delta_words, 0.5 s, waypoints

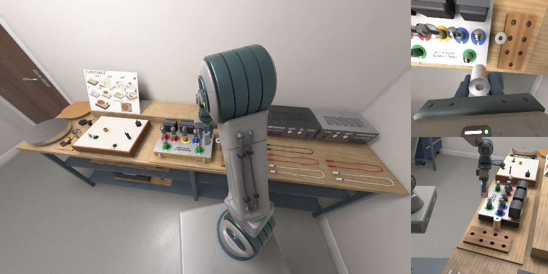R 3 529 485, 0 100 -1, 100 0 4, 40. Base. Head -10 48. Camera 759, 0 74 67, 100 0 0

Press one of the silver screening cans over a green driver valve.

R left 42 down 38 away 27 tipaway 1 cw 1 close 11 B500500500
